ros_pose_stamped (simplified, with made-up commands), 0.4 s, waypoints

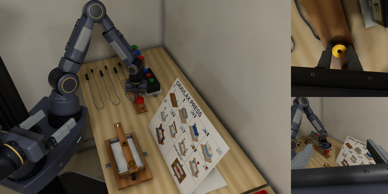R 357 -174 497, 14 99 -7, 97 -13 19, 110. L 307 438 23, -1 -1 -100, 96 27 -1, 28. Base. Camera 774 -526 993, -30 68 -67, 93 36 -5
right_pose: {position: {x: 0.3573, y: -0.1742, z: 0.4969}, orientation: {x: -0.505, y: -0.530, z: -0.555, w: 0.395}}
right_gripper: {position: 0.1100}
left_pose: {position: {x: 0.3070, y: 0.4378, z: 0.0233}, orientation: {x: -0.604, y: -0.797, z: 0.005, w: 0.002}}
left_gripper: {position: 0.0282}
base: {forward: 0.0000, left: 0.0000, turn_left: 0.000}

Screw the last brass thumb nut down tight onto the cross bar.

right_pose: {position: {x: 0.3572, y: -0.1741, z: 0.4969}, orientation: {x: -0.504, y: -0.530, z: -0.556, w: 0.395}}
left_pose: {position: {x: 0.3072, y: 0.4374, z: 0.0466}, orientation: {x: -0.604, y: -0.797, z: 0.005, w: 0.002}}
left_gripper: {position: 0.0013}
base: {forward: 0.0000, left: -0.0001, turn_left: 0.000}
